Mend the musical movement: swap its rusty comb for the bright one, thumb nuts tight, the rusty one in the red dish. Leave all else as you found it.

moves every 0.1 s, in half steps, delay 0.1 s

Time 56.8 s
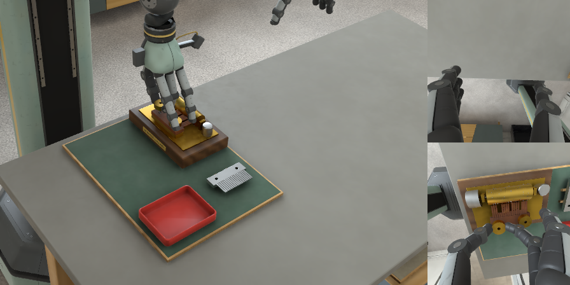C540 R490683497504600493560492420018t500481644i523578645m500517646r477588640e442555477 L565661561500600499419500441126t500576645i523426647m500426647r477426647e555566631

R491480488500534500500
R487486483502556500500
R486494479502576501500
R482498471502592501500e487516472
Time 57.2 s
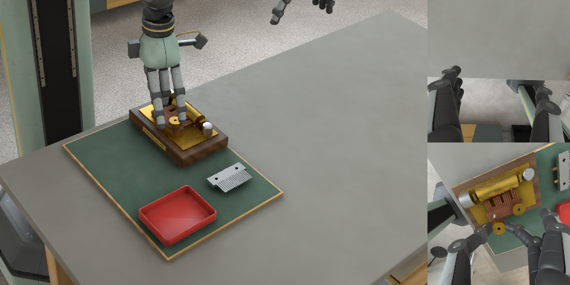C540 R488680494502600493531493405018t500481644i523578645m500517646r477588640e439553475 L565661561500600499419500441126t500576645i523426647m500426647r477426647e555566631

R477498467502602501500e479518466
R476500463502606500500e473522459
R477502465502606500500
R477506467502604500500
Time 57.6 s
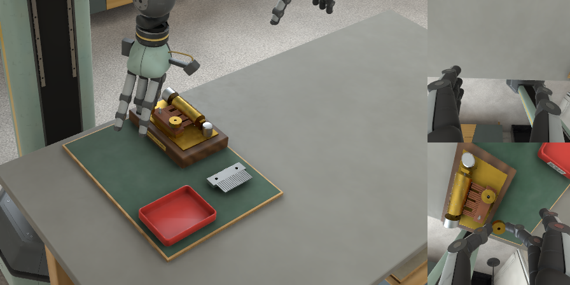C540 R484680487498600496457495410018t500481644i523578645m500517646r477588640e434557467 L565661561500600499419500441126t500576645i523426647m500426647r477426647e555566631

R480512472500606498500
R486522479500606498500
R490532486500606498500e488544470
R492540494500604498500e496548474
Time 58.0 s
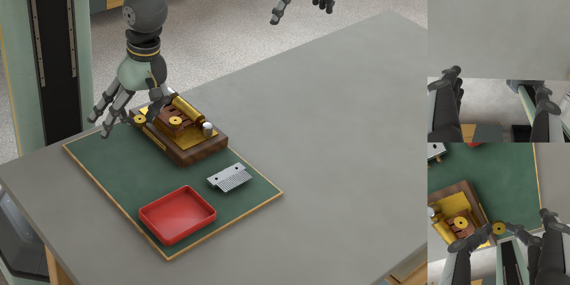C540 R481684481497600499406497467018t500481644i523578645m500517646r477589640e428565458 L565661561500600499419500441126t500576645i523426647m500426647r477426647e555566631

R494542500498604499500e500552477
R496540501498592499500e501550481
R498534500497578497500e500542485
R498526500499556496500e502532491
